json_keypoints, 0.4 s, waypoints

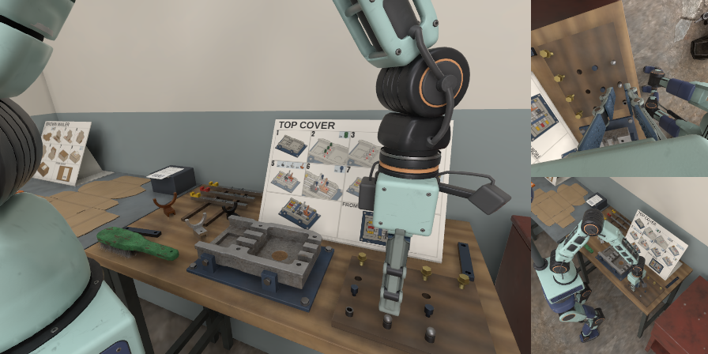R 386 -227 65, -1 0 -100, -96 -27 1, 22. Base. Camera 53 -311 360, 68 64 -34, 67 -74 -6
{"arm": {"points": [387.1, -227.7, 185.0, 406.3, -221.4, 64.8, 365.6, -232.8, 65.1]}, "base": [0.0, 0.0, 0.000]}

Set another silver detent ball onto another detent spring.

{"arm": {"points": [386.5, -227.5, 152.1, 406.2, -222.1, 32.0, 365.5, -233.4, 32.3]}, "base": [0.0, 0.1, 0.000]}
